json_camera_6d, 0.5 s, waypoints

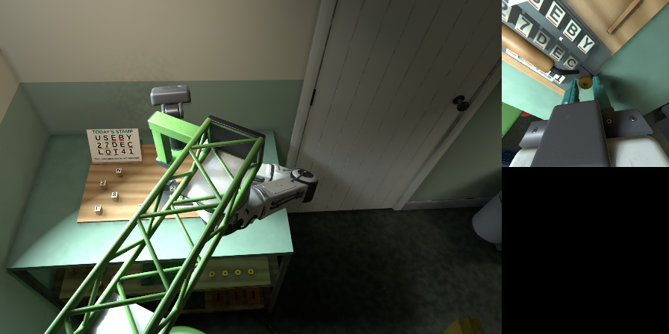R -153 64 1430, -6 61 79, 54 -65 54, 29. Base. Camera 1266, 6 -61 -79
{"arm": {"position": [-0.153, 0.064, 1.430], "rotation": [-0.838, -0.461, 0.293, 0.543, -0.645, 0.537], "gripper": 0.029}, "base": [0.000, 0.000, 0.000]}

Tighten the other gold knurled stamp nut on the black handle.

{"arm": {"position": [-0.152, 0.058, 1.433], "rotation": [-0.812, 0.432, -0.392, -0.580, -0.669, 0.465], "gripper": 0.029}, "base": [0.000, 0.000, 0.000]}
